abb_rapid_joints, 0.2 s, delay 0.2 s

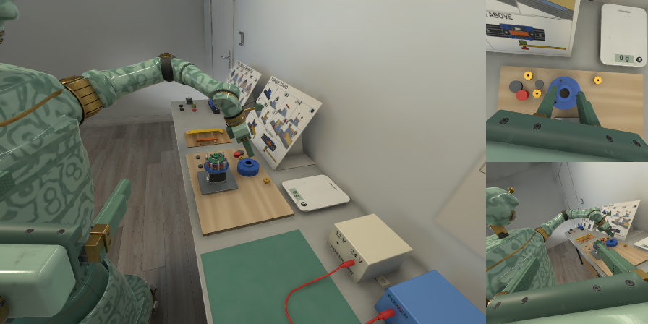R joints 60 60 -24 118 -52 77 -65, 394 -152 1156, -19 98 -8, 97 18 -13, 110. L joints 121 62 -115 104 -126 80 36, 581 367 923, 39 10 -92, 24 -97 0, 38. Torso joints 236. Camera 599 -321 1322, -5 83 -55, 100 9 5
T_ROB_R: MoveAbsJ [59.6,59.6,-23.9,117.9,-51.9,77.5,-65.5], vmax, fine, tool0;
T_ROB_R: g_MoveTo 110.0;
T_ROB_L: MoveAbsJ [121.5,62.1,-114.5,104.0,-126.4,79.6,36.4], vmax, fine, tool0;
T_ROB_L: g_MoveTo 37.5;
Set_torso [235.9];

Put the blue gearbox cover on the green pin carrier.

T_ROB_R: MoveAbsJ [59.7,59.6,-24.0,117.8,-52.0,77.5,-65.5], vmax, fine, tool0;
T_ROB_L: MoveAbsJ [120.7,62.0,-114.3,102.6,-125.0,78.2,33.9], vmax, fine, tool0;
